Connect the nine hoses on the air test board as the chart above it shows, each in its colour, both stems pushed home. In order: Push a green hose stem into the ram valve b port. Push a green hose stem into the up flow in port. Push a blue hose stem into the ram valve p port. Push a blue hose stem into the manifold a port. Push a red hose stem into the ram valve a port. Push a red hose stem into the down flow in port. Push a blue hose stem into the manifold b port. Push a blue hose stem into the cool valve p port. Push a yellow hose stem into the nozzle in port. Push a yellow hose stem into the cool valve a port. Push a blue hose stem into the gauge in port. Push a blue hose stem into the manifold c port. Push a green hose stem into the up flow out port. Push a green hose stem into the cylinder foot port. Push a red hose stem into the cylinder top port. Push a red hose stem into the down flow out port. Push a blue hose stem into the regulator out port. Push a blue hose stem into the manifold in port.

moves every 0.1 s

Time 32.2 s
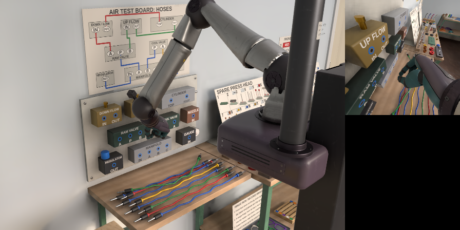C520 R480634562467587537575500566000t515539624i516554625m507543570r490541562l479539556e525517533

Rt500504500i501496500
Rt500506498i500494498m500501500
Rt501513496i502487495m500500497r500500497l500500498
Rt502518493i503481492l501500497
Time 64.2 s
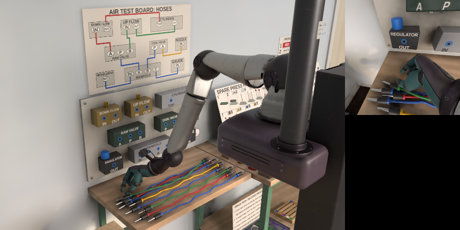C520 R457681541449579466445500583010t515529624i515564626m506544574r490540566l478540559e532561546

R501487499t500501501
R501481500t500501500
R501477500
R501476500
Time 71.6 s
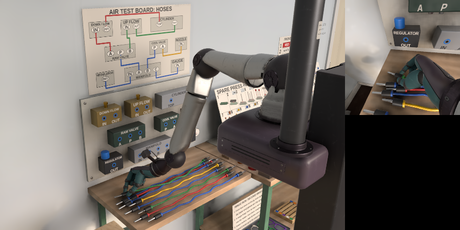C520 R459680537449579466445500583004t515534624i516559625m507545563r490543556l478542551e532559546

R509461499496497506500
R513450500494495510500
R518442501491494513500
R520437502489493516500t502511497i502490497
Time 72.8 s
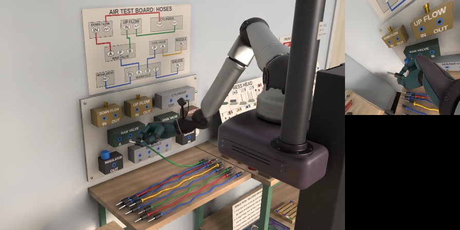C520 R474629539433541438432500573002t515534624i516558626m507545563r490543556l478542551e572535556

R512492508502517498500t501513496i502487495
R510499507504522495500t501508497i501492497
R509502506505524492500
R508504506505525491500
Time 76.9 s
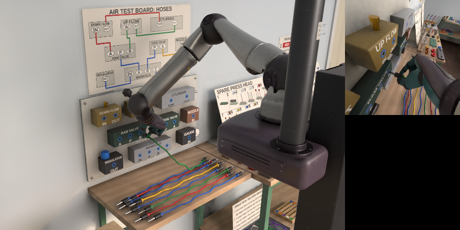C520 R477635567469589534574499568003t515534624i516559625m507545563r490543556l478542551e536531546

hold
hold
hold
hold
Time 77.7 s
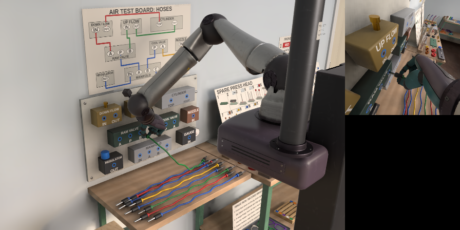C520 R477635567469589535574499568003t515534624i516559625m507545563r490543556l478542551e536532546

hold
hold
hold
hold
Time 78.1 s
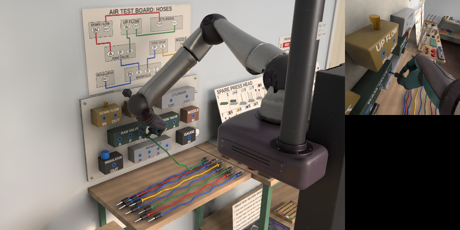C520 R477635567469589535574499568003t515534624i516559625m507545563r490543556l478542551e536532546

R501499500t502511497i501490497l501500501
R500499501t503516495i503485495
R498498503t503517494i503484494
R497498504i503483493
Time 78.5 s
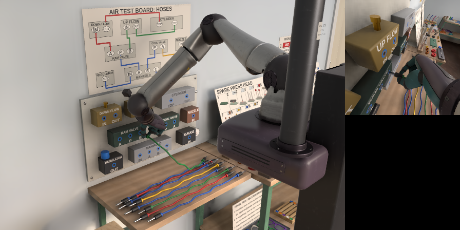C520 R476635568469589534574499568002t516535624i516559626m507545563r490543556l478542551e536532546

R495498506t503518493i503481492
R494499507t504522492i504478491
Rt504525490i504475489
Rt506528488i506472487
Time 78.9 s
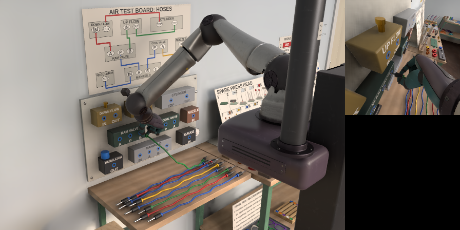C520 R475635569469589534574499568002t515535624i516559625m507545563r490543556l478542551e536532546

Rt505531486i506468484
Rt506534483i507466481
hold
hold
Rt503518494i503481493
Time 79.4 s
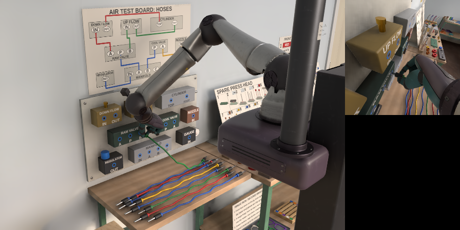C520 R475635569469589534574499568001t515536624i516558625m507545563r490543556l478542551e536532546

Rt500499500i500499500
Rt500498500i500502500
Rt500496500i500504500
Rt501496500i500504500
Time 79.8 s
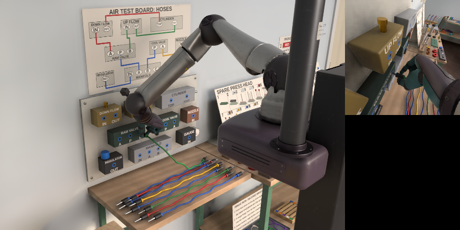C520 R474635570469589534574499568006t515532624i516562626m507545563r490543556l478542551e536532546

Ri500503500
Rt500498500m500499503r500498502l500499502
Rm500498504r500499503
R502499499501500502500m500499508r500498507l501498505
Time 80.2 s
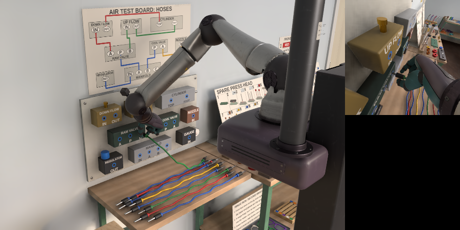C520 R474635569469589535574499568009t515530624i516564626m507543566r490542558l478541553e536532546

R503501497504501505500m500501505r500500505l500499504
R504502496507501507500m500500503r500499503l500500503
R505503494509501509500m500500502r500500502l500500502
R505502495508501508500r500500502
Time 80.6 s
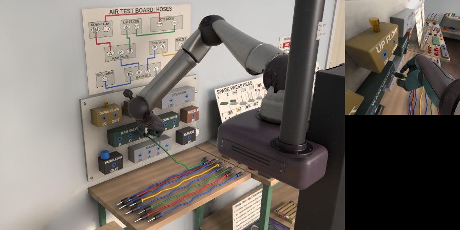C520 R475635569464585539574500567009t515530624i516564626m507544570r490541563l478540557e535533546

Rm499500502r500500502l500500502
Rm499500502r500500502l500500501
Rm500500502
R501499499m500500502r500499501l501499501
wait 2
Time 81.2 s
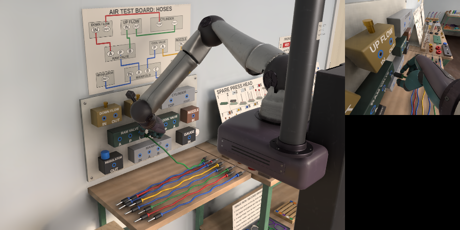C520 R475635568461581543575500567009t515530624i516564626m506543574r490540566l479539559e535533546

Rt500505500i500494500
hold
Ri500493499
Ri500498499
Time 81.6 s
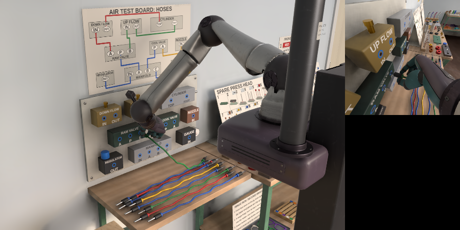C520 R475635568461581543575500567004t515533625i515560626m506543574r490540566l479539559e535533546

Rt501513496i503484495m500500499r500500499l500500499
Rt503527488i505472487m500500497r500500497l500500497
Rt505537481i508462479l501500497
R501500499501500500500m500500497r500500497
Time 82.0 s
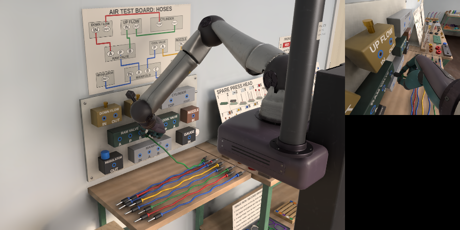C520 R475635568461581543575500566001t515536624i516558626m506544571r490540563l479539557e535533546

Ri507462478m500500497r500500497l501501498
Rm500500497l500500498
Rm500500497r500500497l500500498
R501499500m500500497r500500497l500500498
R500499500
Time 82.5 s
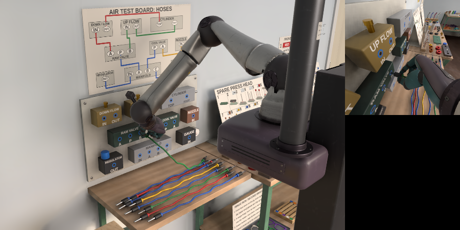C520 R475635568461581544575500566000t515536624i516559626m506544567r490540559l479540554e534533545

R498498502m500500497r500501497l500501498
R496497503
R493497506m500500497
R491497508m500501498r499501499l500501499
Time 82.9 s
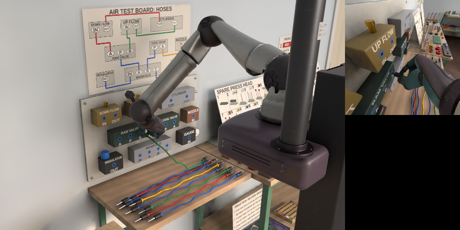C520 R475635569461581544575500566000t514536623i516559626m506544564r490541557l479540552e534533545

R489498511
R488498512
R488498513i508462478r500502499l500501499
R489499511
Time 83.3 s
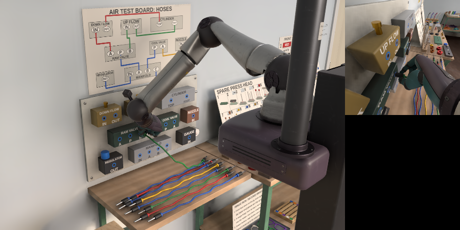C520 R472635571462581544575500566000t511537623i516559626m506545563r490542556l478542551e533534545

Rt510533483
hold
Rt508534483
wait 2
R496499504t505518493i504479491
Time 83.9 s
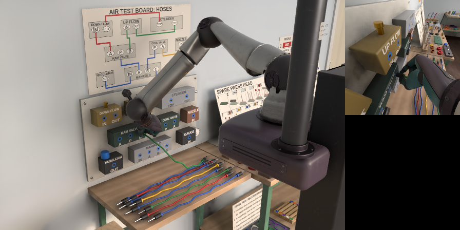C520 R472635571462581544575500566000t510537623i515560626m506545563r490543556l478542551e533534545

R497499502t501500500i500499500
R498499501t501498500i500502500
R501498499t501495500i499503499
R506494494t502494500i500503499m500500502r500499502l500499501
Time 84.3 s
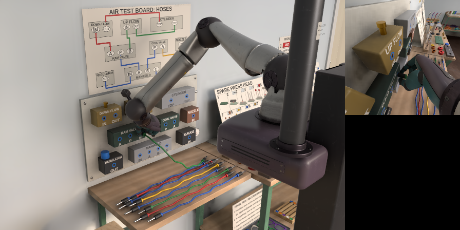C520 R471635572461581544575500566006t511534623i515564626m506545563r490543556l478542551e533534545

R510487490t503494501m500501504r500497504l501497503e508491502
R515480486500499500500m500499507r500499505l500498504
R519476485499498499500t503498501m500499504r500499503l501499506
R522479490496493496500i500499500m500498505r500501504l501500505
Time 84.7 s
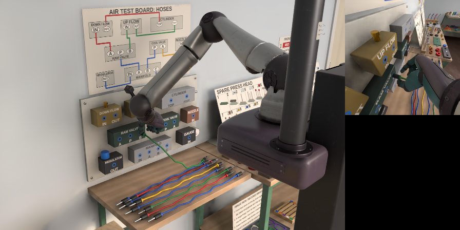C520 R474630568461581544574500567011t514529624i515566626m506544569r490541560l478540555e536530545

R524484497494488493500m500499504r500500504
R524490505491483491500l500499502
R524495510491480489500m500500502r500500502
R524499513490478488500m500501502l500500501
